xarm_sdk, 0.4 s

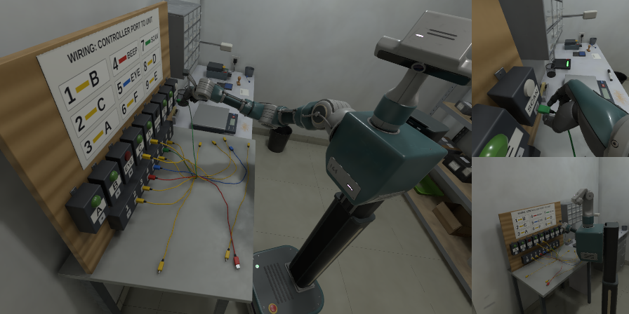R 474 -716 1000, 59 -30 -75, -46 -89 0, 9, tips 14 31 124, 15 64 126, 7 45 63, -10 43 56, -22 42 51. Base. Camera 611 336 1562, -32 -69 -65, -94 30 15
arm.set_servo_cartesian([473.8, -715.8, 1000.1, 179.9, -41.2, -27.1])
arm.set_gripper_position(79)
arm.move_thumb(14.2, 30.9, 123.7)
arm.move_index(15.0, 64.3, 125.8)
arm.move_middle(7.0, 45.4, 63.1)
arm.move_ring(-9.9, 43.1, 55.9)
arm.move_little(-21.7, 41.7, 51.1)
base.move(0.0, 0.0, 0.0)

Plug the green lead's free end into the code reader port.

arm.set_servo_cartesian([461.6, -713.7, 997.8, 179.7, -52.1, -22.1])
arm.set_gripper_position(95)
arm.move_thumb(14.1, 29.6, 123.6)
arm.move_index(14.6, 64.8, 126.0)
arm.move_middle(7.0, 45.4, 65.1)
arm.move_ring(-9.9, 42.1, 57.9)
arm.move_little(-21.7, 40.7, 52.1)
base.move(-0.3, 0.1, -0.1)
